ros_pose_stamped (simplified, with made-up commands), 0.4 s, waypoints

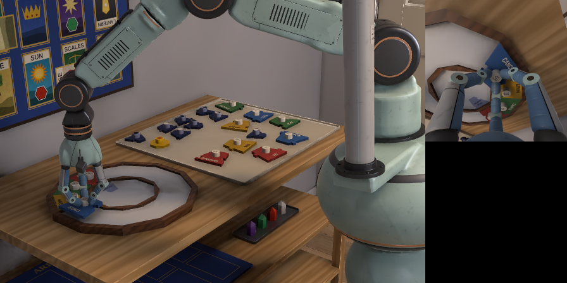R 494 390 49, 0 0 -100, 93 36 0, 16, tips 0 -17 145, 14 8 145, -14 8 145. Base. Camera -551 1220 707, 58 -72 -37, -78 -63 -1
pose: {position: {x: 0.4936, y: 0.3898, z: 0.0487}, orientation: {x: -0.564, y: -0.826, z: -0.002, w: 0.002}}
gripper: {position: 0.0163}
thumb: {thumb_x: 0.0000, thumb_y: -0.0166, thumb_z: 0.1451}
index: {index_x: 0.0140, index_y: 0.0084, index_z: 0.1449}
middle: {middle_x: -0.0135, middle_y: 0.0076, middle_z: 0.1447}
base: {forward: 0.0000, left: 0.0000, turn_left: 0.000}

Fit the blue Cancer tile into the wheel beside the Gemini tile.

pose: {position: {x: 0.4936, y: 0.3889, z: 0.0374}, orientation: {x: -0.561, y: -0.828, z: -0.002, w: 0.002}}
gripper: {position: 0.0013}
thumb: {thumb_x: 0.0000, thumb_y: -0.0069, thumb_z: 0.1404}
index: {index_x: 0.0014, index_y: 0.0013, index_z: 0.1373}
middle: {middle_x: -0.0006, middle_y: 0.0008, middle_z: 0.1378}
base: {forward: -0.0002, left: 0.0001, turn_left: 0.000}
